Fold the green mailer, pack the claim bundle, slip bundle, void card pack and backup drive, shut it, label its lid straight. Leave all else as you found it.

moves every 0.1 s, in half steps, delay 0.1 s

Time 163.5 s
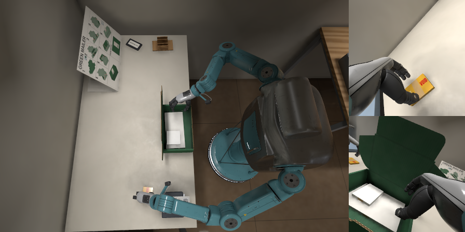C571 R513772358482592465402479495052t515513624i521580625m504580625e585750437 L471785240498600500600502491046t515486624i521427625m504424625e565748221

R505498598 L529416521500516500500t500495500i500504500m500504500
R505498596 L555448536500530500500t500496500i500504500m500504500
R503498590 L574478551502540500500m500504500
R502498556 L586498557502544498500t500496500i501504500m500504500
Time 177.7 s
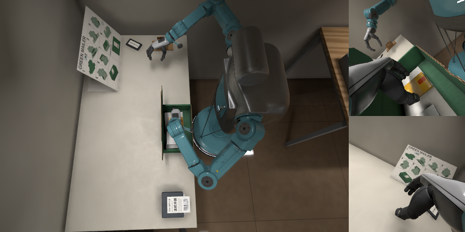C571 R479772435482592465402479496052t515513624i521580625m504580625e566735502 L510786343500600502507502400063t515493625i521415626m504416625e546760262

L512430500500500500500
L508456500
hold
hold
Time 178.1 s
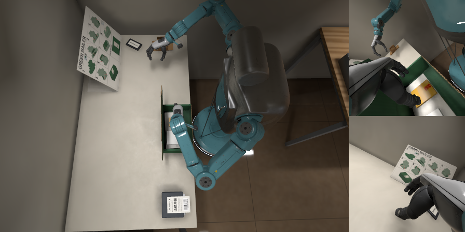C571 R479772435482592465402479496052t515513624i521580625m504580625e566735502 L512774343500600502507502400071t515496624i521410626m504411625e543756262

hold
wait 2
Rt500497501i499504501m500495498
Rt500490501i498512501m501482489
Rt500481500i496520500m501469471
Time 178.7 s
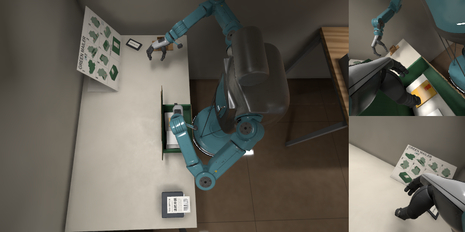C571 R479772435482592465402479496055t515509625i520586626m504573621e566735502 L512774343500600502507502400071t515497624i521410626m504411625e543756262

Rt500479498i495519498m502470458
Rt500485497i496512497m501485465
Ri498505498m501495480
Rm501499492
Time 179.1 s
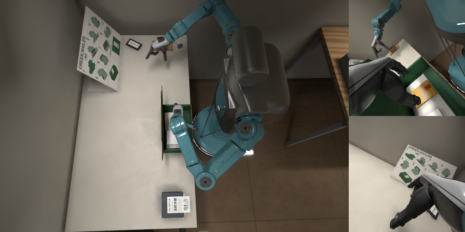C571 R479772435482592465402479496070t515489623i515603625m506544577e566735502 L512774343500600502507502400071t515497624i521410626m504411625e543756262

hold
hold
Rm500500499e502514498
Re504530494
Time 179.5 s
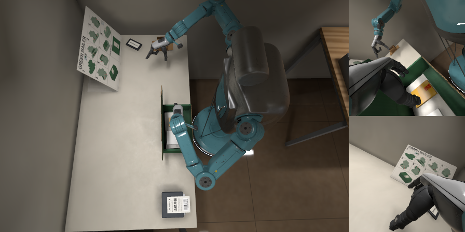C571 R479772435482592465402479496070t515488623i515603625m506544575e566736502 L512775343500600502507502400071t515497624i521410626m504411625e543756262

Re504542490
Re504550486
Re505558480
Re503564474
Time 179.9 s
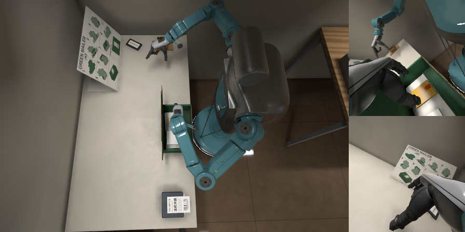C571 R479772435482592465402479496070t515488623i515603625m506544574e567746499 L512774343500600502507502400071t515497624i521410626m504411625e543756262

Re501570468
Re499574460
Re497576452
Re493576444
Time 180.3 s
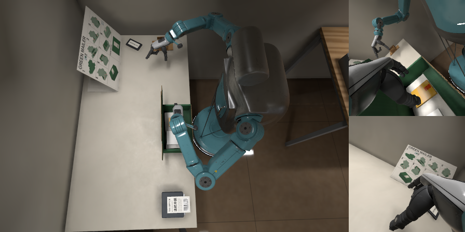C571 R479772435482592464402479496070t515488623i515603625m506544574e567762491 L512774343500600502507502400071t515497624i521410626m504411625e543756262

Re492572438
Re488566432
Re484562426
Re480556421
